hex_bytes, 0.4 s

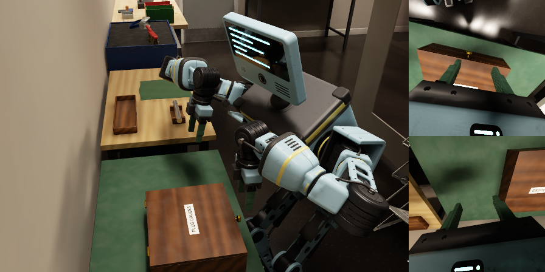R -35 651 1117, -19 98 -7, 34 0 -94, 70. L 116 696 826, -4 100 0, 17 1 -99, 70. Base. Camera 871, 0 51 86, 100 0 0

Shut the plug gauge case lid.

8008008008008008005D77FF80C7E78008008005E0800800800
